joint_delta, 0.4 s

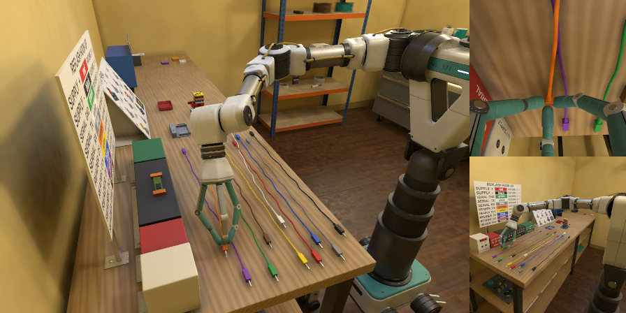R joints 89 24 -95 79 103 -57 -96, 701 44 30, 5 50 -86, -82 51 24, 6, tips 0 -10 198, 9 8 199, -4 3 197. Torso joints 316. Base. Camera 836 505 567, -28 -80 -53, -94 33 0

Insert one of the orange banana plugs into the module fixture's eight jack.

R569604457668412553774494t500507498i493490496m503499499 B500500500
